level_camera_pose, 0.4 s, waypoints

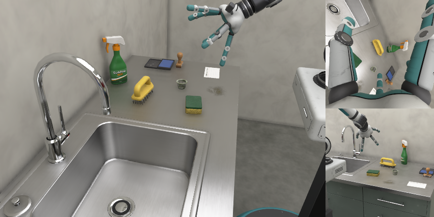R 138 297 945, -83 56 -1, -2 0 100, 158, tips 0 -90 147, 113 -37 129, 53 73 147, -53 73 147, -113 -37 129. Camera 607, 1 53 85, 100 -1 0
R534574486417556499498500600158t500500500i500500500m500500500r500500500l500500500

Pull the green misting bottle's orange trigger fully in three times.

R522576499419559496493497600138t500515500m492488500r508488500
